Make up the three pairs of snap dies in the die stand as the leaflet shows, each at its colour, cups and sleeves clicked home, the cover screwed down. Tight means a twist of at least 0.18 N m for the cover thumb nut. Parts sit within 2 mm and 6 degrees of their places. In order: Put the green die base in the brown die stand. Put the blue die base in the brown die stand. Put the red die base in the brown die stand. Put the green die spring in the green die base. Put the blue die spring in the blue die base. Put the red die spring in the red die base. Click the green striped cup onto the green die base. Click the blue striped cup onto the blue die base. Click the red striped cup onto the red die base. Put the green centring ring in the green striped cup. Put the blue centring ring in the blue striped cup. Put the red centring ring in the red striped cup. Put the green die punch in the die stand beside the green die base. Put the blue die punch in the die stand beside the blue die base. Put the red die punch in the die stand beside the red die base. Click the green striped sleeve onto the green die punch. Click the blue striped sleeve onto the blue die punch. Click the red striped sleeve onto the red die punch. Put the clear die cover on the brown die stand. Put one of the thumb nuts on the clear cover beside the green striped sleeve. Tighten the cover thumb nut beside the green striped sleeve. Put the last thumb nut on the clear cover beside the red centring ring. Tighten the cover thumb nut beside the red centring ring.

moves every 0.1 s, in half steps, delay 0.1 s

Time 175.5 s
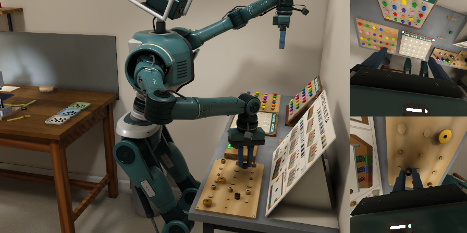C521 R559658545501600499400501491018e489596515 L615581671500600499474499404110e576560726

R517432562
R521442578
R522456586
R525468592
R526480595
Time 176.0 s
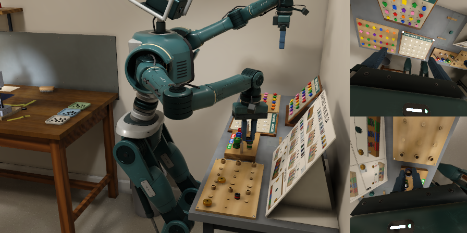C521 R565642564501600499400501491018e502593518 L615582671500600499474499404110e576560726

R526488595e577492540
R523500594e575496547
R522512590
R519526572
R514536550
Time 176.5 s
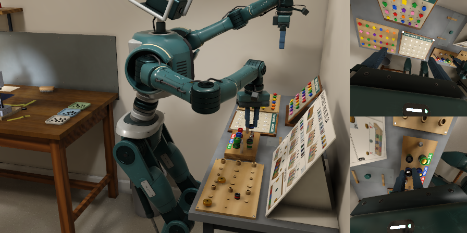C521 R572641589501600499400501491018e523593529 L615582671500600499474499404110e576560726

R507536527
R502528510
R501516502
hold
hold
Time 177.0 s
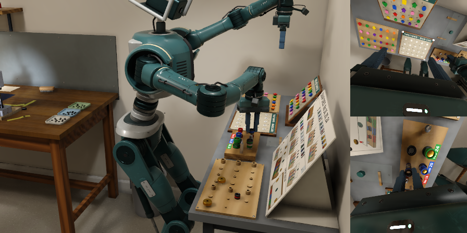C521 R573649594501600499400501491018e528597534 L615581671500600499474499404110e576560726

hold
R499506498
R499512498500498500500
R500512500
R500510500
R500508500
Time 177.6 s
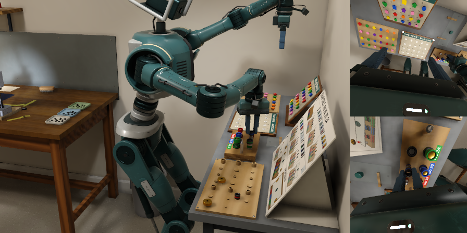C521 R573651594501600499400501490018e528598534 L615582671500600499474499404110e576560726

R500508500
R500510500
R500512500
R500514500
R500514500
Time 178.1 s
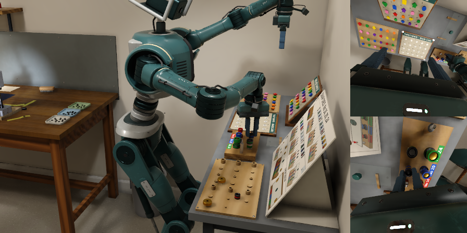C521 R573653594501600499400501490018e528600534 L615582671500600499474499404110e576560726

R500510500
hold
R500502500
R499496498
R500494500
hold
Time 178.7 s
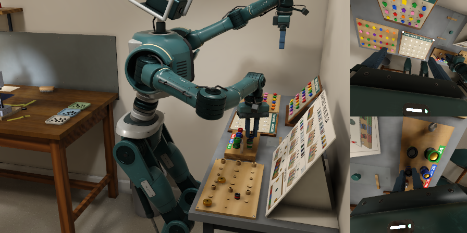C521 R573654594501600500401501490018e528600534 L615582671500600499474499404110e576560726

hold
hold
R500502500
R500506500500500500514
R499506498500500500508
hold
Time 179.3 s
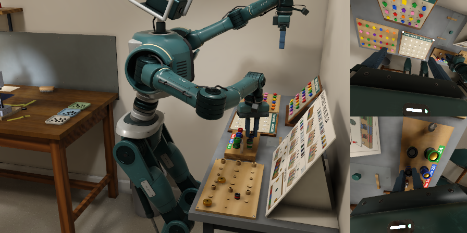C521 R573654594501600499400501490023e528600534 L615581671500600499474499404110e576560726

R500500500
hold
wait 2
R500480500
R499460498
R497456488
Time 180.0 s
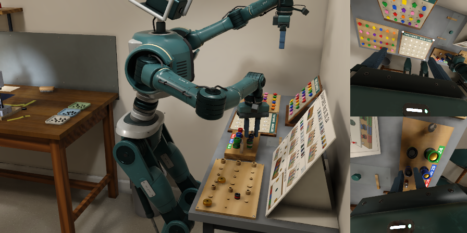C521 R573653594501600500400501490026e528599534 L615582671500600499474499404110e576560726

R493462473
R485474441
R476484415
R472492399
R472498395
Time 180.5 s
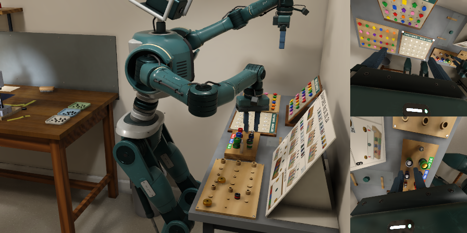C521 R570644582501600499400501490026e519595526 L615582671500600499474499404110e576560726

R472500395
R472502395
R471506393
R471510393
R471510393
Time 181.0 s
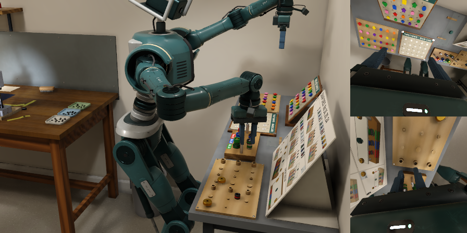C521 R561644553501600500400501490026e495593516 L615582671500600499474499404110e576560726

R472512395
R473516397
R472520395
R473524397
R474528400
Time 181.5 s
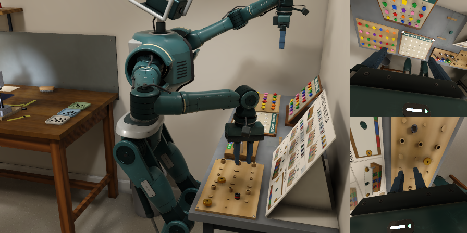C521 R553648524500600500401500490026e478592514 L615582671500600499474499404110e576560726

R478536414
R482540434499502498500
R489538461
R496530484
R500516496
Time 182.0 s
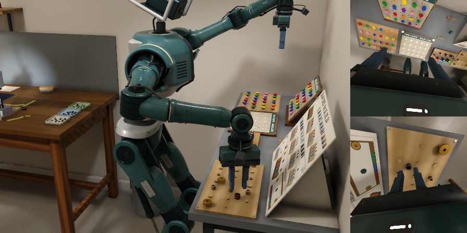C521 R547657505501600500400501491026e472592514 L615581671500600499474499404110e576560726

hold
hold
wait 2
R501506502
R501514502
R500518500e504494498
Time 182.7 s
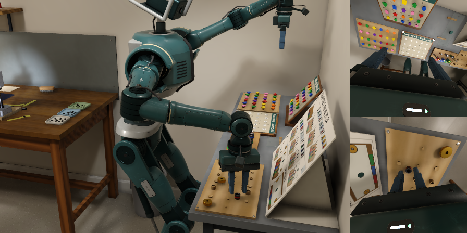C521 R547660504501600499400501491026e472593514 L615582671500600499474499404110e576560726

R500514500e504496500
R500508500
R498508501
hold
R500500500
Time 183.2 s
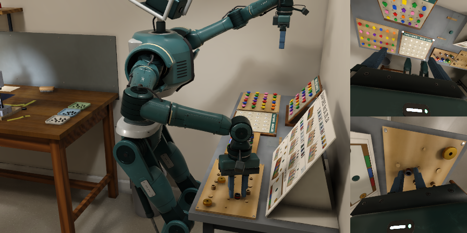C521 R547663504501600499400501491026e473592514 L615582671500600499474499404110e576560726

R500500500500500500493
hold
R500500500500500500493
R500500500500500500493
hold
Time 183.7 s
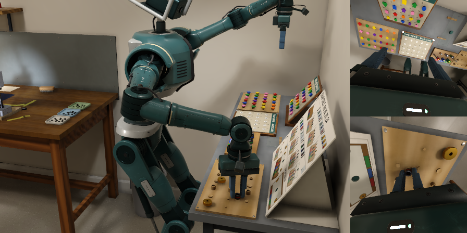C521 R547663504501600499400501491016e473592514 L615582671500600499474499404110e576560726

R500500500500500500493
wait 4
R502478504
R502458510
R509444533
R516440560
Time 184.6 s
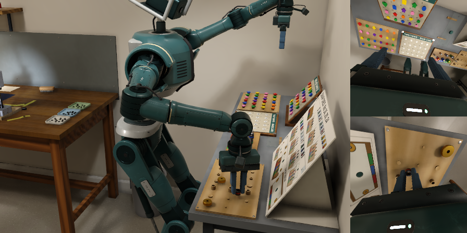C521 R547659505501600499400501491016e472592514 L615582671500600499474499404110e576560726

R523444582
R525456592501498502500
R526466595
R527472597
R528478599e554498504
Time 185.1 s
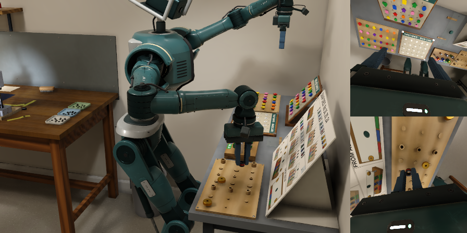C521 R553646526501600499400501490016e478591514 L615582671500600499474499404110e576560726

R528482599
R526484600
R526488600
R527490602
R528492601
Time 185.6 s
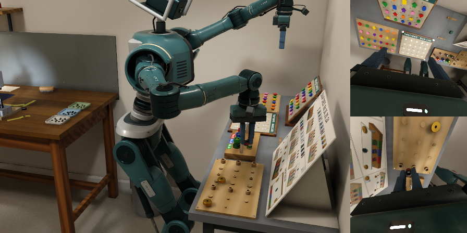C521 R561641553501600499400501490016e495592516 L615581671500600499474499404110e576560726

R528494601e581500534
R528498601500500500500e585500543
R527502602e583500548
R527504602e578506554
R528508599e574510560
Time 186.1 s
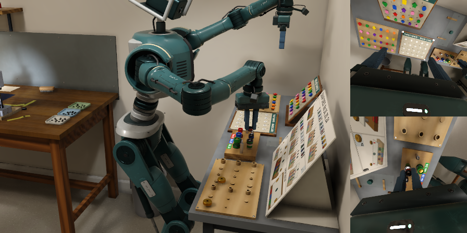C521 R569640581501600499400501490016e518593526 L615582671500600499474499404110e576560726

R526518595e570508564
R521526582500500500500e557512559
R517528562
R509530537
R503528514
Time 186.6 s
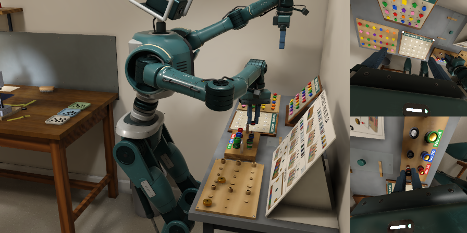C521 R576645604500600499400500490016e536596541 L615582671500600499474499404110e576560726

R502516504
hold
R500500500
hold
hold
R499506498
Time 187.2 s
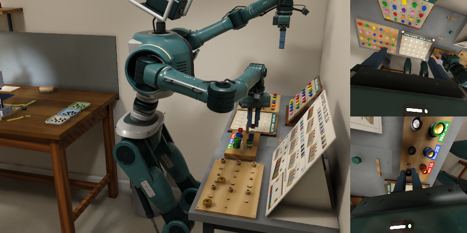C521 R577649606501600499400501490016e537598543 L615582671500600499474499404110e576560726

R499514498
R498514501
R500510500
R500508500
R500508500
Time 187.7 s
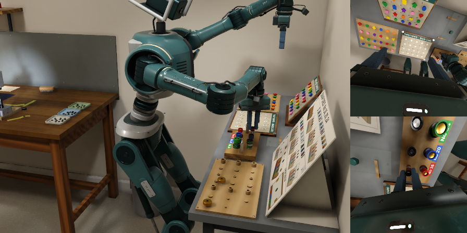C521 R577651606501600499400501490016e536599543 L615582671500600499474499404110e576560726

R500510500
R500512500
R500514500
R500514500
hold
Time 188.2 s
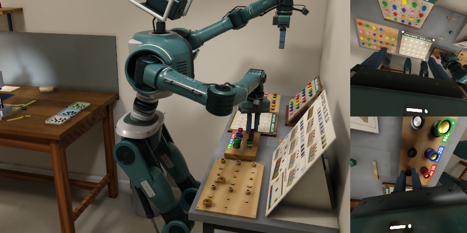C521 R577654606501600499400501490016e536600543 L615581671500600499474499404110e576560726

hold
R499502498
R499496498
hold
R500496500
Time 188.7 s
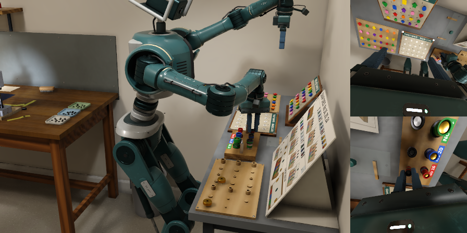C521 R577654606501600499400501490016e536600542 L615582671499600499474499404110e576560726

hold
hold
R500502500
R500506500500500500514
R499506498500500500508
hold
